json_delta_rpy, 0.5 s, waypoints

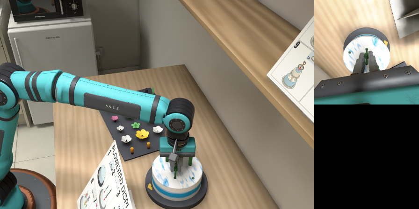R 800 -216 146, 0 -1 -100, -100 6 0, 12. Camera 670 -948 982, 7 79 -61, 100 -8 1

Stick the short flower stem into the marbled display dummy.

{"arm": {"position": {"x": 0.1, "y": 0.4, "z": -38.1}, "rotation": {"roll": -0.4, "pitch": 0.1, "yaw": 0.0}, "grip": 0.08}}
